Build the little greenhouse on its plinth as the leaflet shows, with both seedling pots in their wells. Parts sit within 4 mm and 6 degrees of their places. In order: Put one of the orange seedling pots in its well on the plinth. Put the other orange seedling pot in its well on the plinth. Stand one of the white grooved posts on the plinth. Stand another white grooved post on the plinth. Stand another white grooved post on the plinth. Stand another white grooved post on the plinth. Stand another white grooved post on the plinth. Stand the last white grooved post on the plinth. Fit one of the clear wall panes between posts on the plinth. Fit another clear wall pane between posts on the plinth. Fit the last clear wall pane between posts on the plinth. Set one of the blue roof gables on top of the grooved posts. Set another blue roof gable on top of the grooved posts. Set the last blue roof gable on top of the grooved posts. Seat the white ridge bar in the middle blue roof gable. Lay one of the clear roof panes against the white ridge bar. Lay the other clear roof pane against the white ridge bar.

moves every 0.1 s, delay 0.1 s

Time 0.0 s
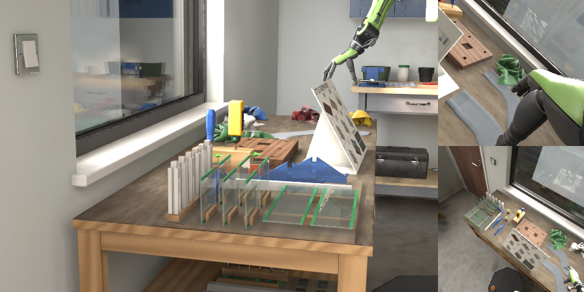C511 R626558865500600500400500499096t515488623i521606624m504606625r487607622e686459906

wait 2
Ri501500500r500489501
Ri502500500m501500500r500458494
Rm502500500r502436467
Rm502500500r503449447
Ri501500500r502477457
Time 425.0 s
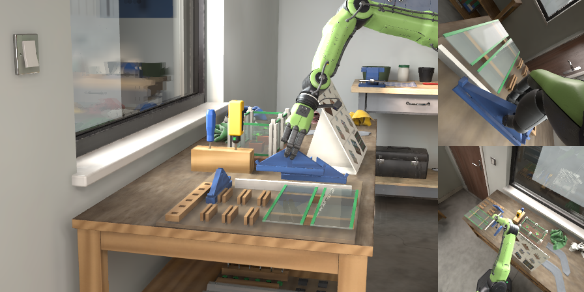C511 R554587668467594508475499403010t515534624i524559625m507559626r490537562e607490727

R501475501e500478501
R501476501e500478500
R501476500e500478500
R501476500e500478500
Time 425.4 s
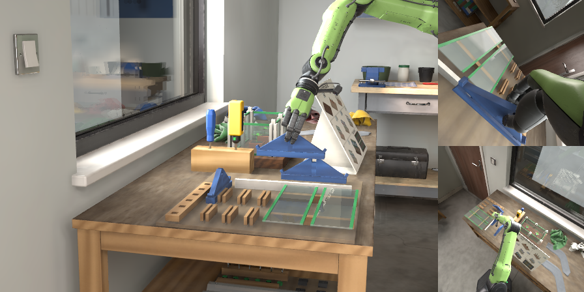C511 R554577668467594507475499403010t515534624i524559625m507559626r490537562e607480728

R501476501e500478500
R501476501e500478500
R501476500e500478500
R501477500e500478499
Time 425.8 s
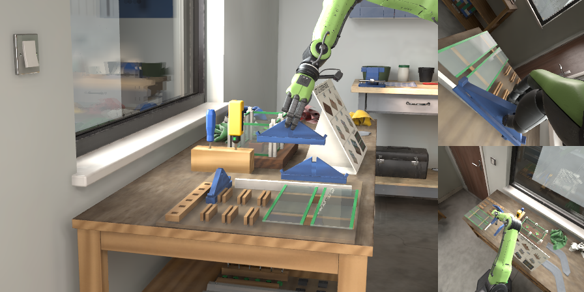C511 R554567668467594507475499403010t515534624i524559625m507559626r490537562e607470727

R501475500e500478500
R501476500e500478501
R501476501e500478501
R501476501e500478500
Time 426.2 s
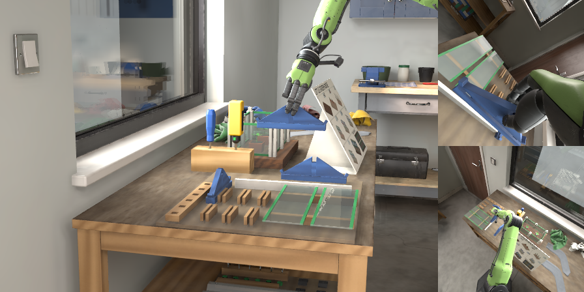C511 R554557668467594508475499403010t515534624i524559625m507559626r490537562e607460727

R501475500e500478501
R501476500e500478500
R501476500e500478500
R501477500e500478499
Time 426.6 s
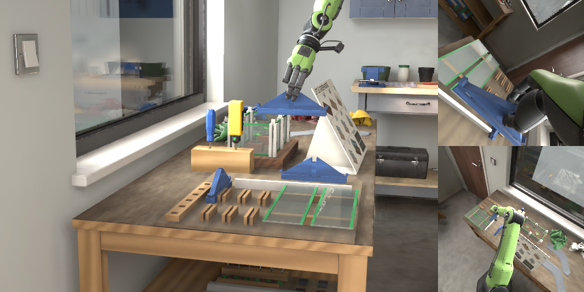C511 R554547668467594508475499403010t515534624i524559625m507559626r490537562e607450727

R501481500e500479496
R501486500e500483496
R500491500e500490498
hold
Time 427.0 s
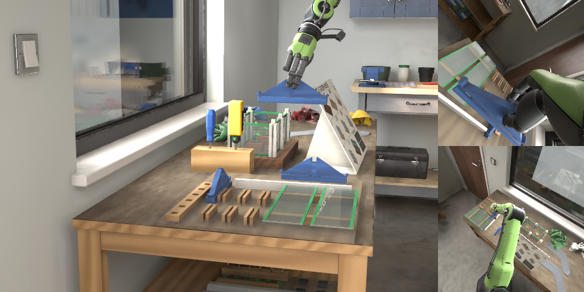C511 R555541668467594509474500403010t515534624i524559625m507559626r490537562e607442726

hold
hold
hold
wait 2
B501500493
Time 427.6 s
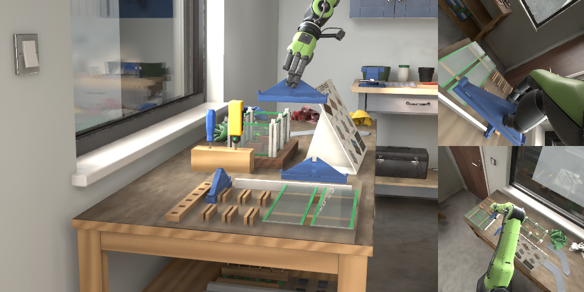C511 R555541668467594509474500403010t515534624i524559625m507559626r490537562e607443726

B503500479
B505500464
R499500502 B507500451
B509500440
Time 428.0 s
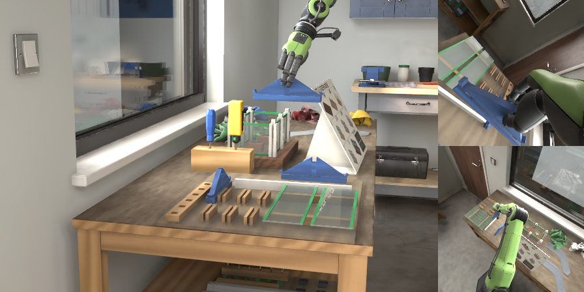C511 R549541680467594511467500406010t515534624i524559625m507559626r490537562e606443736

R500499502 B510499432
R500499501 B511499427
B511499427
B511499429
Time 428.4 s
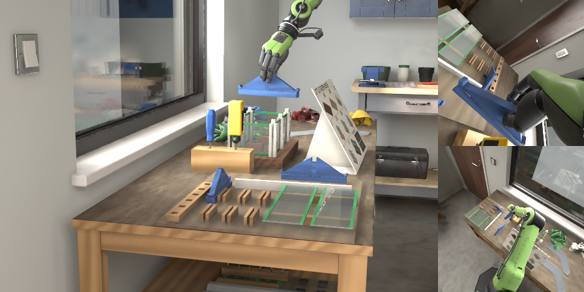C511 R539541716471594518448500414010t515535624i524559625m507559626r490537562e606443760

B510499434
B508499441
B507500452
R501499499 B505500466
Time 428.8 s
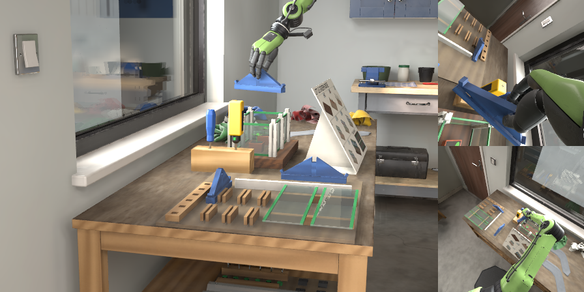C511 R536541751475594523433500426010t515535624i524559625m507559626r490537562e610443780

B503500480
R500499497
R500499497
hold
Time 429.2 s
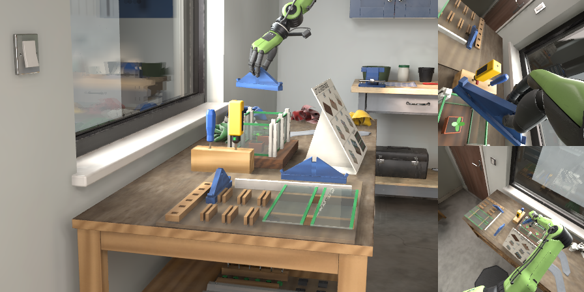C511 R537541759476594524430500429010t515535624i524559625m507559626r490537562e612442783

hold
hold
R499498512501497499500
R498497525502494498500
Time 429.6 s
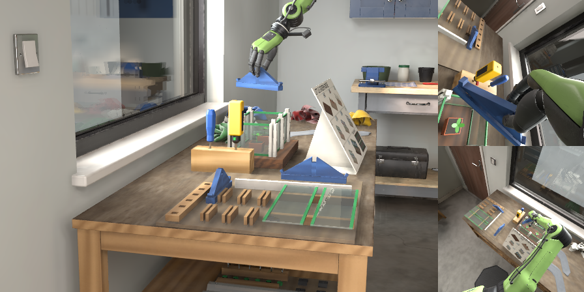C511 R537541759476594524430500429010t515535624i524559625m507559626r490537562e612443784

R498496536502492498500
R499496542502490497500
R502497544501489497500
R505497544501488498500
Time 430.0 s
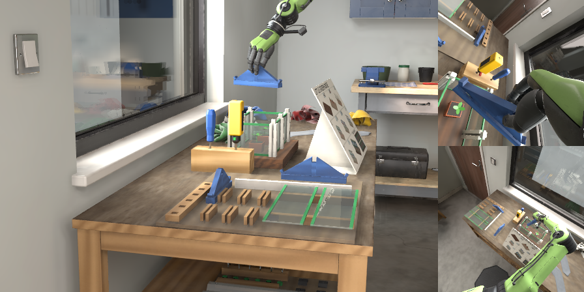C511 R536540775476594523440505420010t515535624i524559625m507559626r490537562e616447795

R508498543500488499500
R511498543499488500500
R514499543499487501500
R517501541499487501500
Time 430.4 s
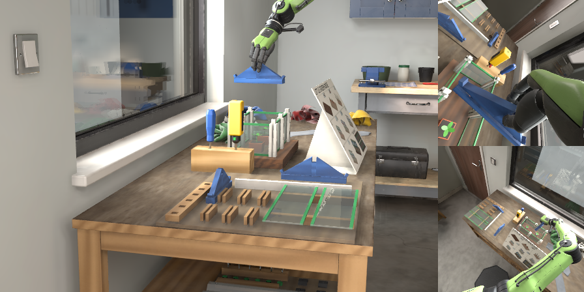C511 R539539794473595517456504410010t515535624i524559625m507559626r490537562e622454806

R519502538498488502500
R520502533497489502500
R516501524498492502500
R511501515499495501500
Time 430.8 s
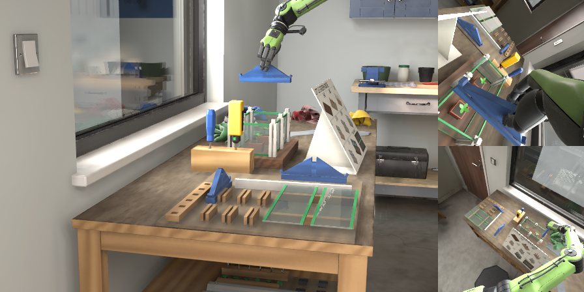C511 R547540809468594509473499404010t515535624i524559625m507559626r490537562e628461813

R506501506
R502500501
R500500500500500500500
hold
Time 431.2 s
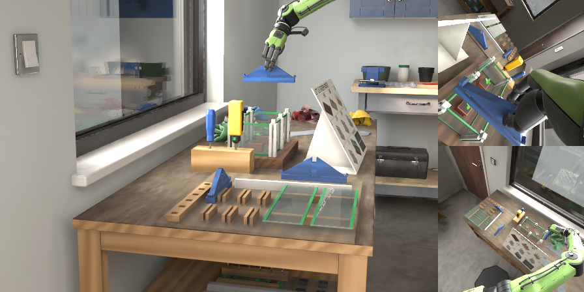C511 R549540812467594507476499403010t515535624i524559625m507559626r490537562e629462813

hold
R500499499
R500499499
R500501499
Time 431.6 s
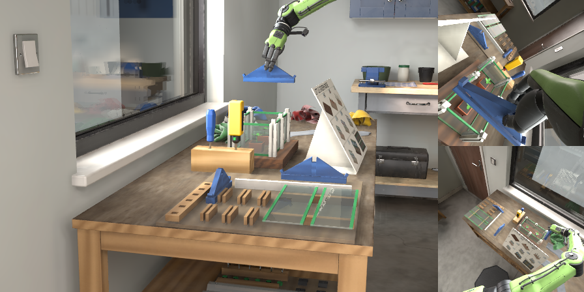C511 R549540812467594507476498403010t515535624i524559625m507559626r490537562e629462814

R500507500e500508500
R501516500e500517500
R500523500e500522500
R499527500e501523501
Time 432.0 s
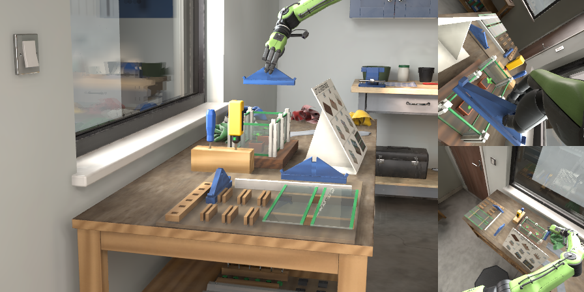C511 R549545812467594507476498403010t515535624i524559625m507559626r490537562e629468814

R499527500e501524501
R499524500e500523500
R499522500e500522500
R499521500e500522500
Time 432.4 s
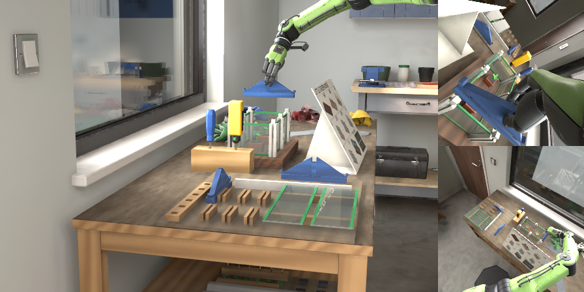C511 R549556812466594508475499403010t515535624i524559625m507559626r490537562e629478814

R499517500e499521499
R499509500e499513499
hold
hold
